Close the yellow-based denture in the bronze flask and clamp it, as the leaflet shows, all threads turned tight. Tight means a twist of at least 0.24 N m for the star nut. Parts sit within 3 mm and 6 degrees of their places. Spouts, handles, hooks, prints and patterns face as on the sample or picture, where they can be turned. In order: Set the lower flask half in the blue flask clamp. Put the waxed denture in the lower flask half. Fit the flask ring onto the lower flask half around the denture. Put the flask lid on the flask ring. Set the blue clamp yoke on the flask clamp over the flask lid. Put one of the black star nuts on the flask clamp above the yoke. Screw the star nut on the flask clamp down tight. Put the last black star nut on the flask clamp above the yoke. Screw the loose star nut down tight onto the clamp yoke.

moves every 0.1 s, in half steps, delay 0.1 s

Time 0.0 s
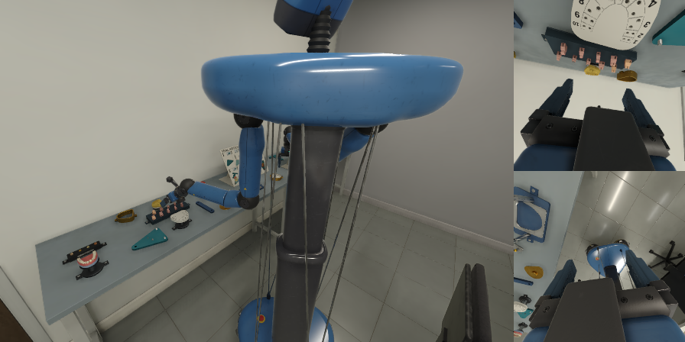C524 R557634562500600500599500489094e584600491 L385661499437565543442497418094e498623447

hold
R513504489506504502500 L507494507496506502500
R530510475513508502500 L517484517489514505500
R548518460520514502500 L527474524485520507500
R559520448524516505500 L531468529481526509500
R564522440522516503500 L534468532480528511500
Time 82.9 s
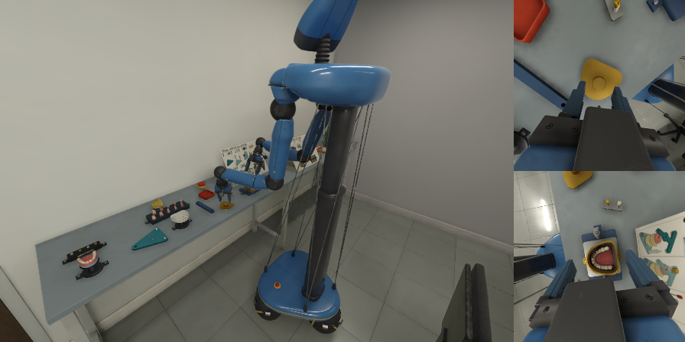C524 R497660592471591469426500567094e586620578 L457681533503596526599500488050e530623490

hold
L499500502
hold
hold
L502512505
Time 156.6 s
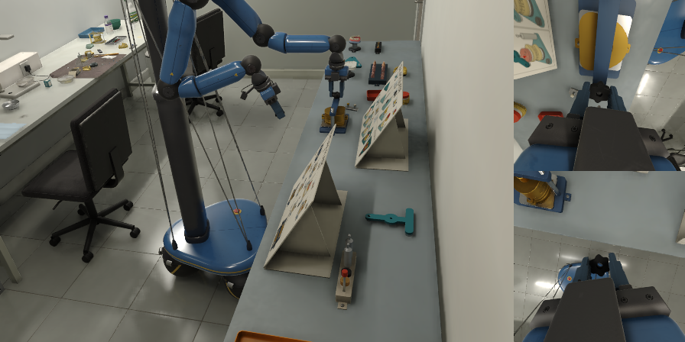C533 R504705663542591500510495401034e401667663 L567719728500600500406500533035e492652752

L498498494500606500500
L496498495500606500500
L497498497500606500500
L497498497500598500510
L497498497500562500500
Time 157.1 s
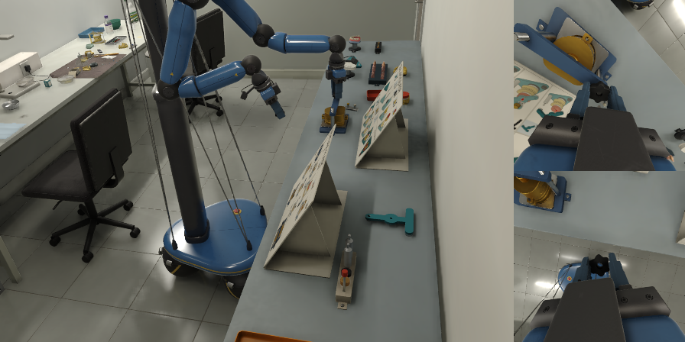C533 R505705663542591500510495401034e401667663 L567719727500600500486500599035e491652752

hold
hold
hold
L497498499500500500500
L500500500
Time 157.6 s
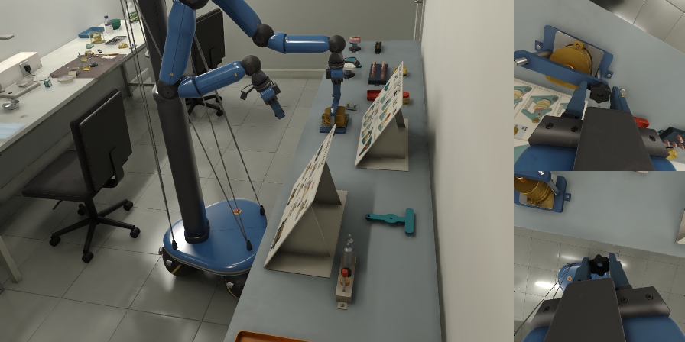C533 R504705663542591500510495401034e401667663 L567719727500600500505500600045e491652752

hold
hold
hold
hold
L498498501500454500500
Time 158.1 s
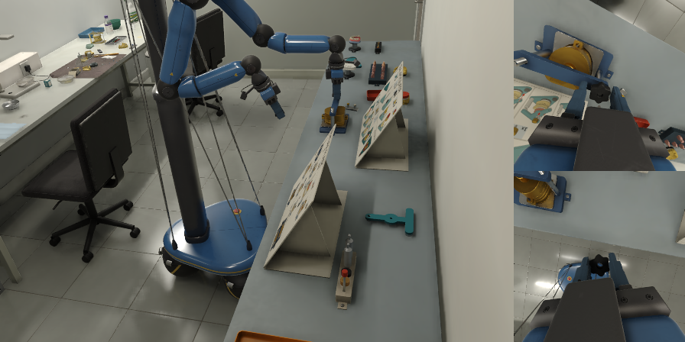C533 R504705663542591500510495401034e401667663 L567719727500600500505500600045e491652752

L500498500500410500500
L500500500500396500500
L500500500500394500500
L500500500500394500500
L500500500500394500500
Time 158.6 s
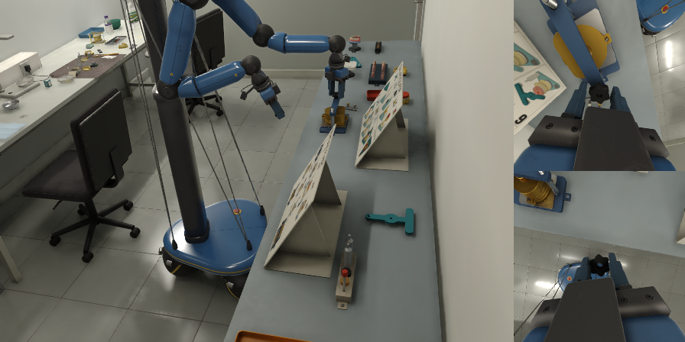C533 R504705663542591500510495401034e401667663 L567719727500600500429500570045e491652752

L500500500500394500500
L498500501500394500500
L498498501500394500500
L500498500500394500500
L500500500500394500500
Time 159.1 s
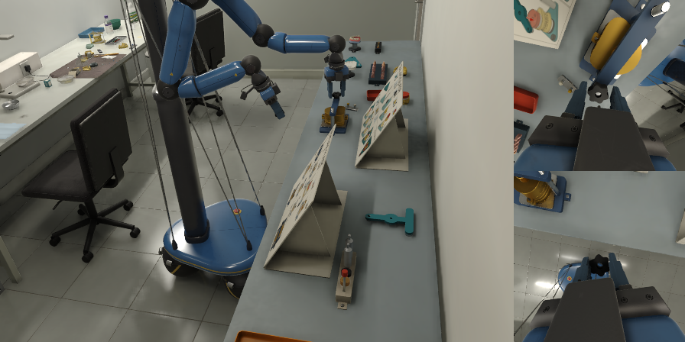C533 R504705663542591500510495401034e401667663 L567719727500600500403500477045e491652752

L500500500500394500500
L500500500500394500500
L500498500500396500500
L500498500500396500500
L500500500500394500500
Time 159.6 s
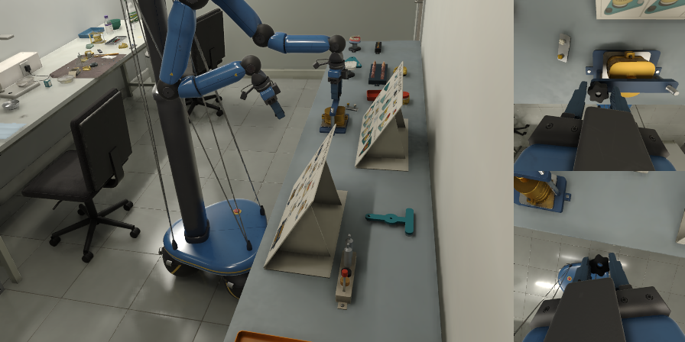C533 R504705663542591500510495401034e401667663 L567719727500600500467500406045e491652752

L500500500500394500500
L500500500500394500500
L500500500500394500500
L497500499500394500500
L497498499500394500500
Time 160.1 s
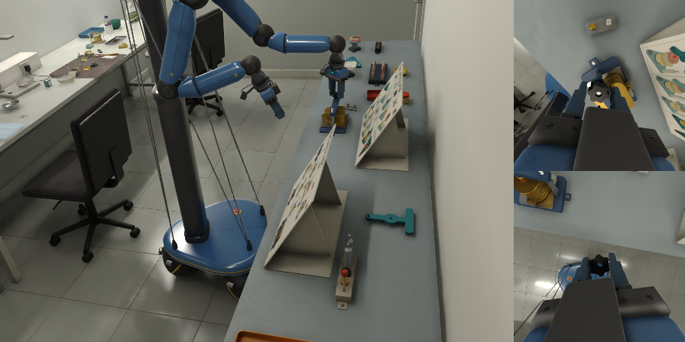C533 R504705663542591500510495401034e401667663 L567719727500600500562500422045e492652752

L500498500500394500500
L500500500500394500500
L500500500500394500500
L500500500500394500500
L500498500500402500500
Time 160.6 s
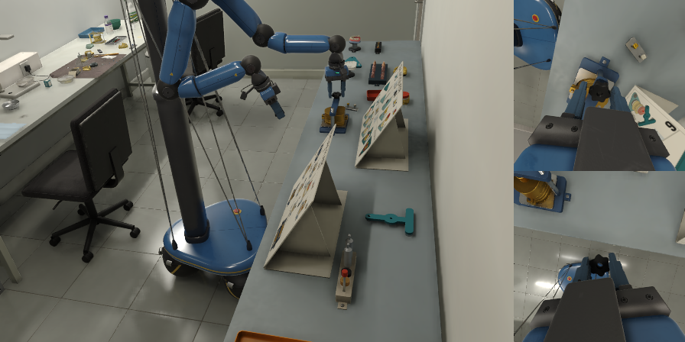C533 R504705663542591500510495401034e401667663 L567719727500600500599500511045e491652752

L500498500500440500500
L500500500500478500500
hold
L498500501502502499484
hold
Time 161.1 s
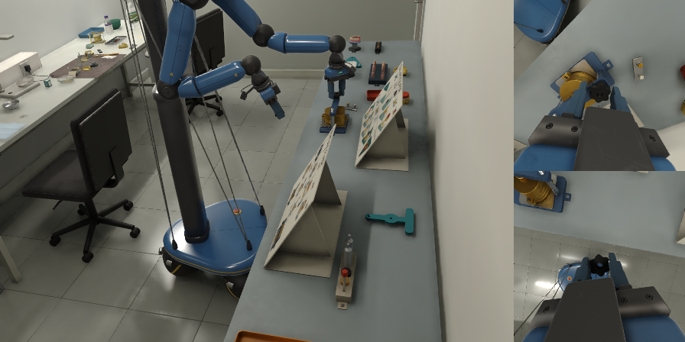C533 R504705663542591500510495401034e401667663 L567719727500600500589500547045e492652752

L500500500500500500500
hold
hold
hold
hold
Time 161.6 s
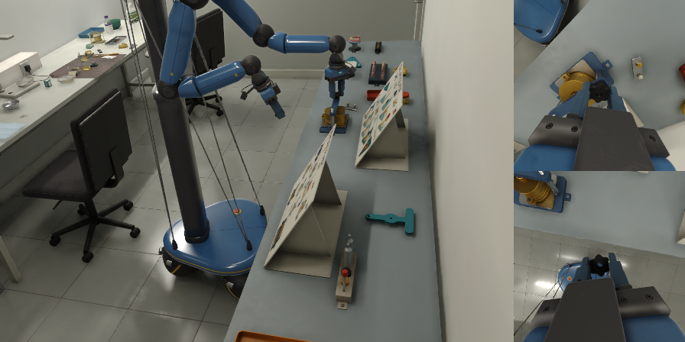C533 R504705663542591500510495401034e401667663 L567719727500600500589500546035e491652752

L497498499500500500493
L497498499500500500504
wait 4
L497498499500546500500
L497498499500590500500
L497498499500604500500
L497498499500606500500
L497498499500608500500
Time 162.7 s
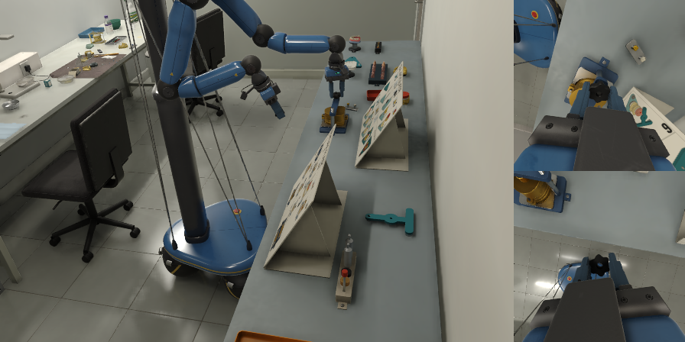C533 R504705663542591500510495401034e401667663 L567719727500600500600500495035e491652752

L498498501501608502500
L500498500501606502500
L499498498500606500500
L499498498500606500500
L499498498501606502500
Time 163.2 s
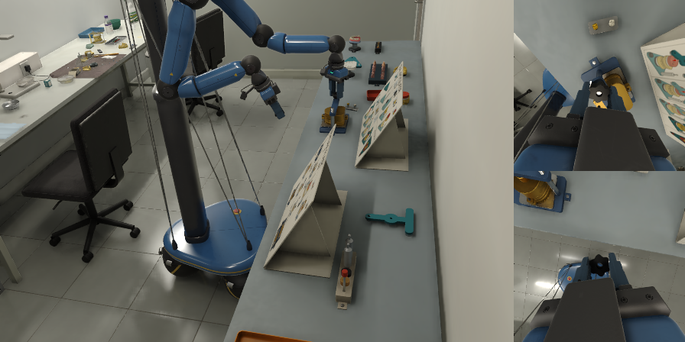C533 R504705663542591500510495401034e401667663 L567719727500600500549499413035e491652752

L499498498501606502500
L501498497500606500500
L501498497500606500500
L501498497500606500500
L500498496500606500500
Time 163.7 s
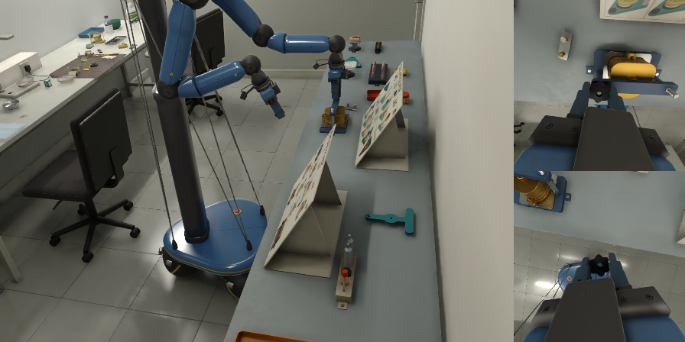C533 R504705663542591500510495401034e401667663 L567719727500600500453500412035e491652752

L500498496500606500500
L500498496500606500500
L499498496500606500500
L499498496500606500500
L499498496500606500500
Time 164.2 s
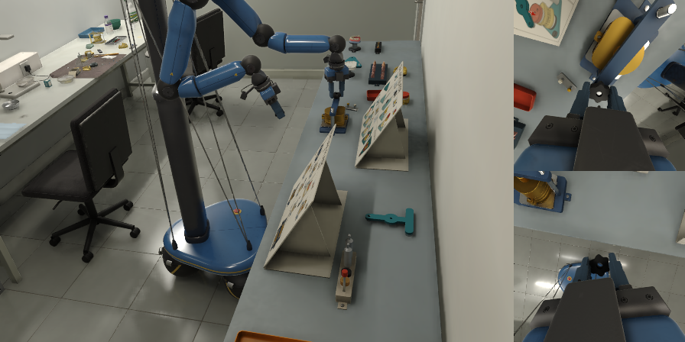C533 R504705664542591500510495401034e401667663 L567719728500600500400500493035e491652752

L498498494500606500500
L498498494500608500500
L498498494500608500500
L496498495500606500500
L496498495500606500500
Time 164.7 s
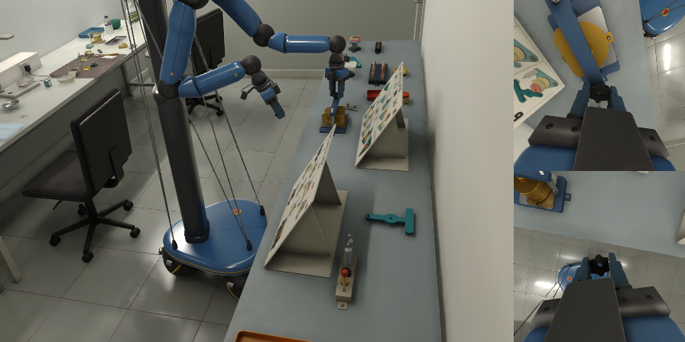C533 R504705663542591500510495401034e401667663 L567719727500600500441500581035e492652752

L497498497500598500510
L497498497500562500500
hold
hold
hold
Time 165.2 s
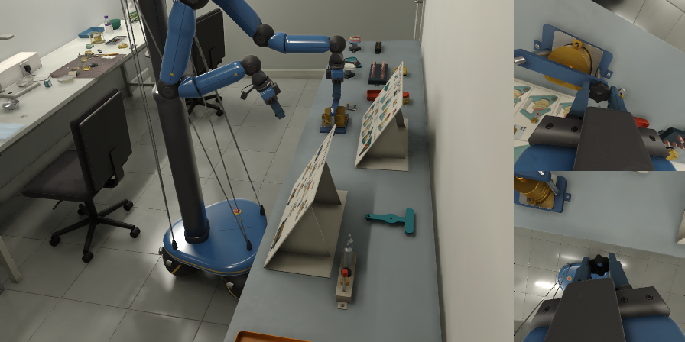C533 R504705663542591500510495401034e401667663 L567719727500600500505500600043e491652752

hold
hold
hold
hold
L500500500500456500500
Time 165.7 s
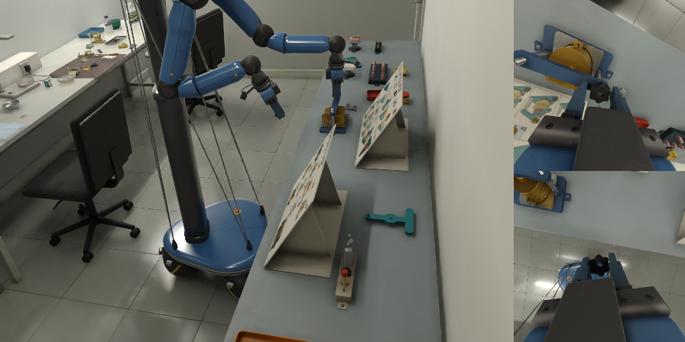C533 R504705663542591500510495401034e401667663 L567719727500600500504500600045e491652752

L498500501500412500500
L498498501500396500500
L500500500500394500500
L500500500500394500500
L500500500500394500500
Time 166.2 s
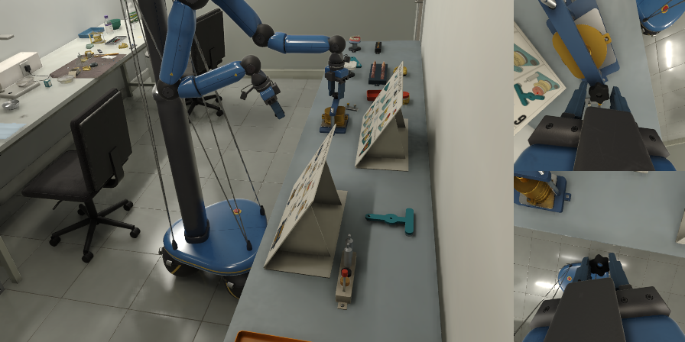C533 R504705663542591500510495401034e401667663 L567719727500600500429500571045e492652752

L500498500500394500500
L500498500500394500500
L500500500500394500500
L500500500500394500500
L500498500500394500500
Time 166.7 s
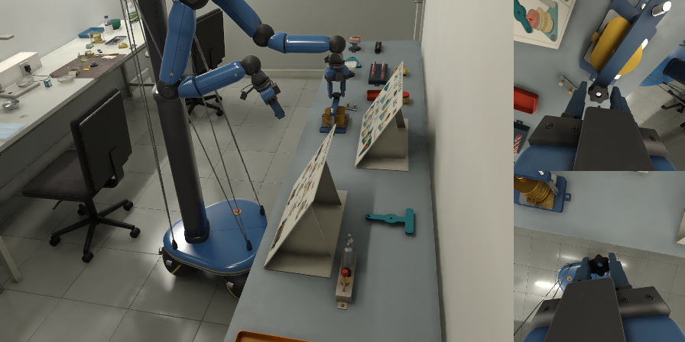C533 R504705663542591500510495401034e401667663 L567719727500600500403500478045e492652752

L499498498500394500500
L497500499500394500500
L498500501500394500500
L500500500500394500500
L500500500500396500500
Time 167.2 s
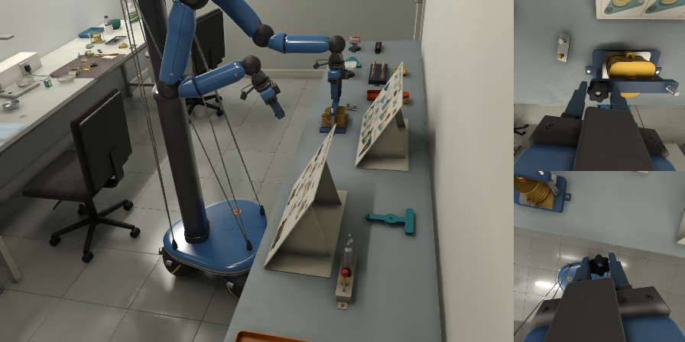C533 R504705663542591500510495401034e401667663 L567719727500600500467500406045e491652752

L500500500500394500500
L500500500500394500500
L500498500500394500500
L500498500500394500500
L500500500500394500500
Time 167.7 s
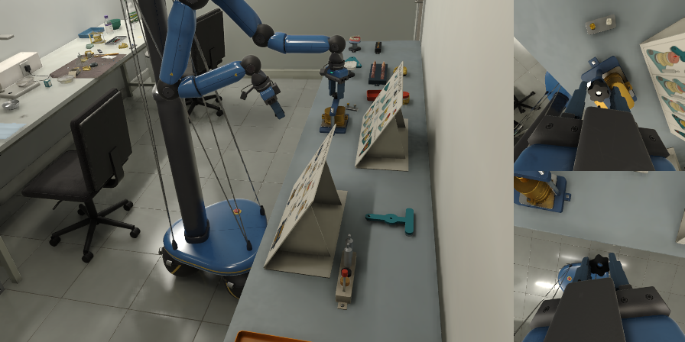C533 R504705663542591500510495401034e401667663 L567719727500600500562500422045e491652752

L500500500500394500500
L500500500500394500500
L500498500500394500500
L500498500500394500500
L500500500500402500500
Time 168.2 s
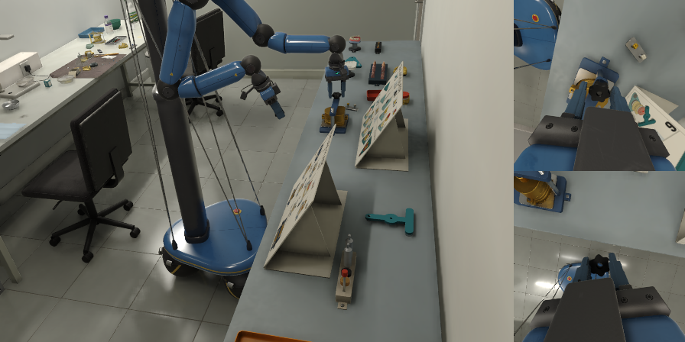C533 R504705663542591500510495401034e401667663 L567719727500600500599500511045e492652752

L498500501500440500500
L498500501502480499500
L500500500
L500500500500500500484
L500498500
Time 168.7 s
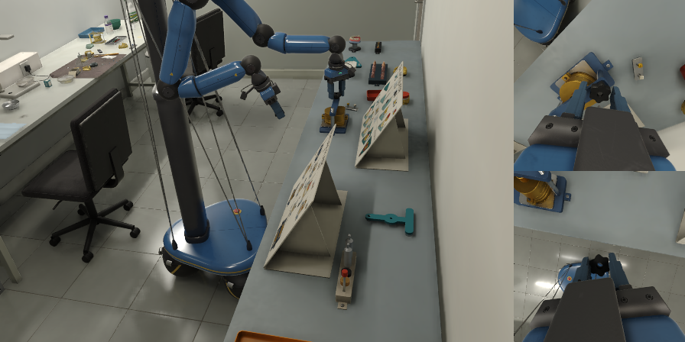C533 R504705663542591500510495401034e401667663 L567719727500600500589500546045e491652752

hold
hold
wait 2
L497500499500500500493
L497500499500500500504
hold
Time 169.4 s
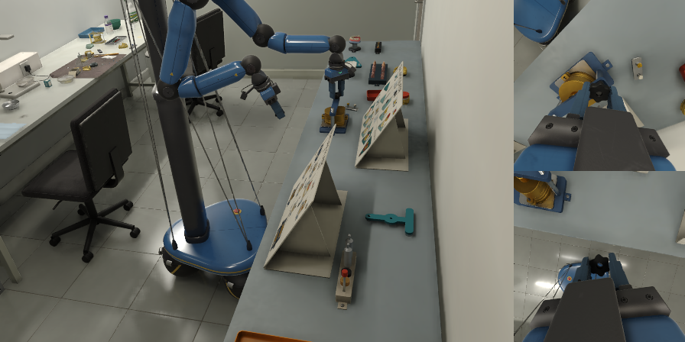C533 R504705663542591500510495401034e401667663 L567719727500600500589500546035e491652752

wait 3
L497500499500546500500
L497500499500590500500
L497500499500604500500
L497500499500606500500
L497500499500608500500
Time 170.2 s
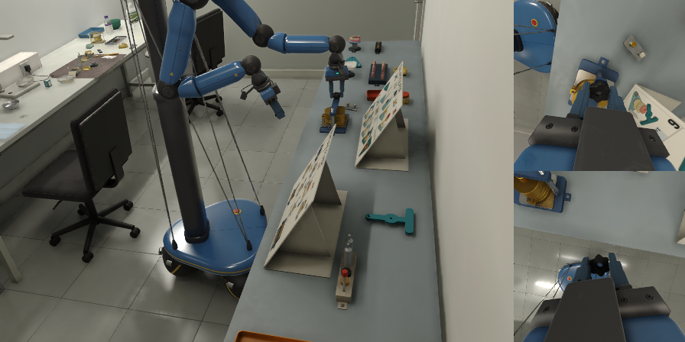C533 R504705663542591500510495401034e401667663 L567719727500600500599500486035e491652752

L497500499501608502500
L499500498501606502500
L499500498500606500500
L499500498500608500500
L499500498501608502500
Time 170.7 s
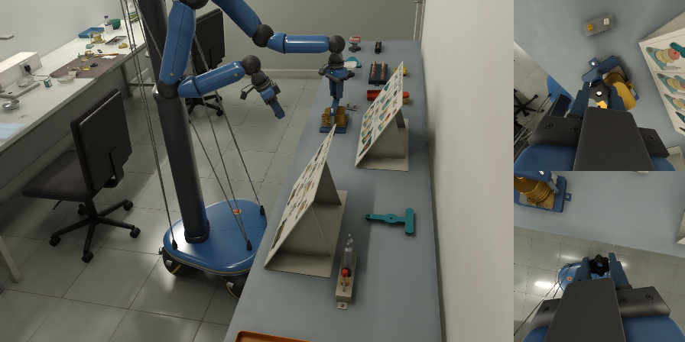C533 R504705663542591500510495401034e401667663 L567719727500600500540500408035e491652752

L499500498500606500500
L499500498500606500500
L499500498500606500500
L501500497500606500500
L500500496502606499500
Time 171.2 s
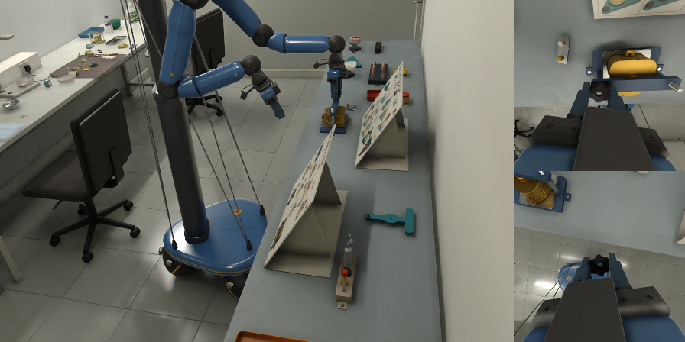C533 R504705663542591500510495401034e401667663 L567719727500600500444500417035e491652752

L500500496500608500500
L499500496500608500500
L499500496500606500500
L499500496500606500500
L499500496500608500500
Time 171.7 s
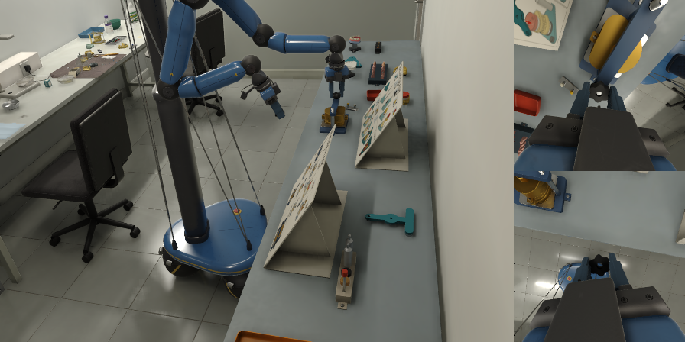C533 R504705663542591500510495401034e401667663 L567719728500600500400500503035e491652752

L499500496500608500500
L498500494500606500500
L498500494500606500500
L496500495500608500500
L497500497500608500500
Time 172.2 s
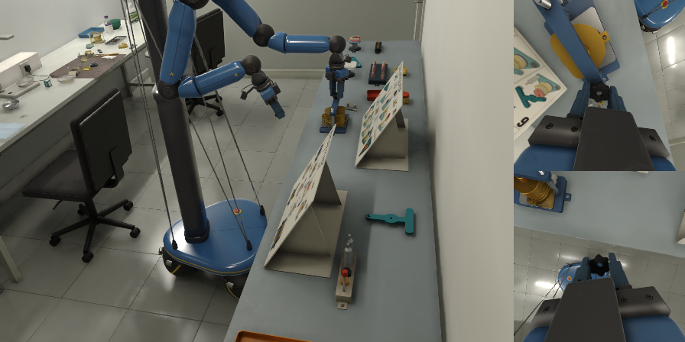C533 R504705663542591500510495401034e401667663 L567719727500600500449500586035e492652752

L497500497500600500510
L497500497500562500500
L501500497500522500500
hold
hold
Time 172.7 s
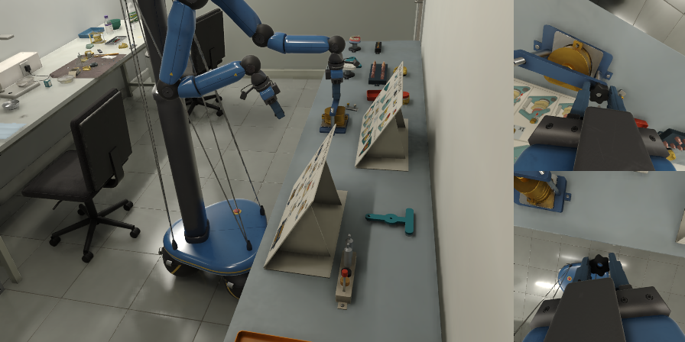C533 R504705663542591500510495401034e401667663 L566719727500600500503500600034e491652752

hold
hold
hold
hold
hold
hold
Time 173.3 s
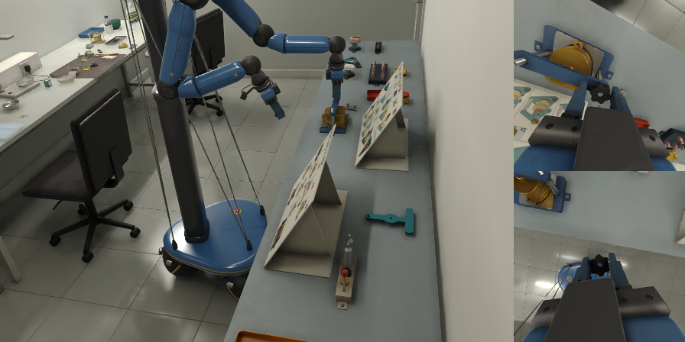C533 R504705663542591500510495401034e401667663 L567720727500600500504500600045e492652752

L500498500500462500500
L500498500500424500500
L500500500500410500500
L500500500500408500500
L500500500500408500500
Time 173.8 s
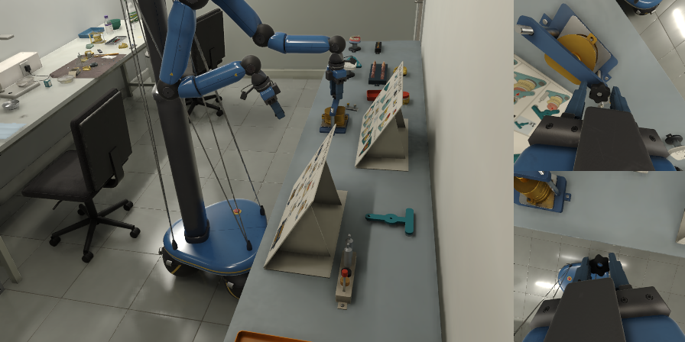C533 R504705663542591500510495401034e401667663 L567719727500600500460500592045e492652752

L500498500500414500500
L500498500500446500500
hold
hold
L498500501500500500478
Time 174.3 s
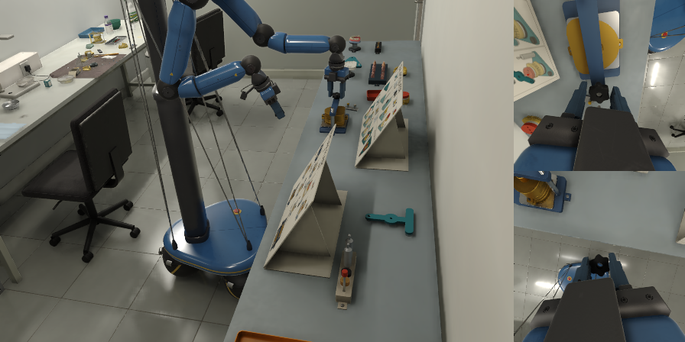C533 R504705663542591500510495401034e401667663 L567719727500600500416500553045e492652752

hold
hold
L500500500
hold
hold
hold
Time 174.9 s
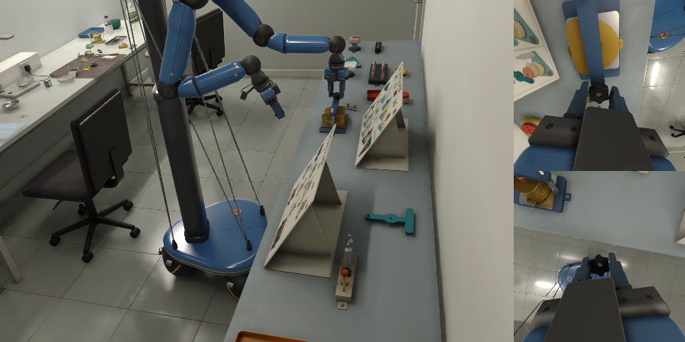C533 R504705663542591500510495401034e401667663 L567719727500600500415500553035e492652752

hold
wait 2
L500500500500512500500
L500500500500522500500
L500500500500518500500
L500500500500510500500
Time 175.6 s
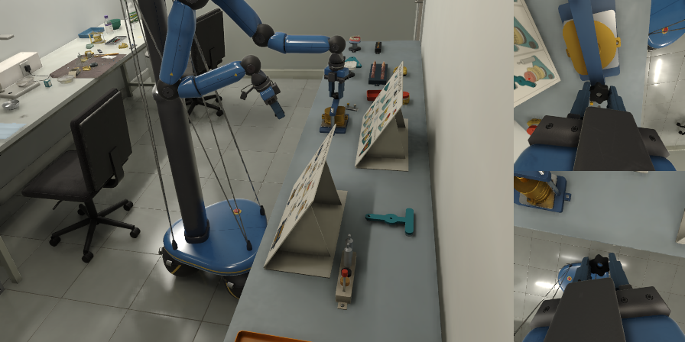C533 R504705663542591500510495401034e401667663 L567719727500600500420500560034e492652752

hold
hold
L500500500500506500514
hold
hold
hold
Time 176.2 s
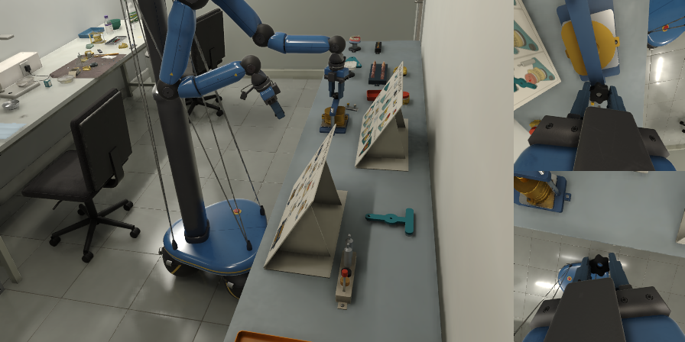C533 R504705663542591500510495401034e401667663 L567719727500600500421500561034e492652752

hold
L500498500
L500488500
L500470500
L498462501
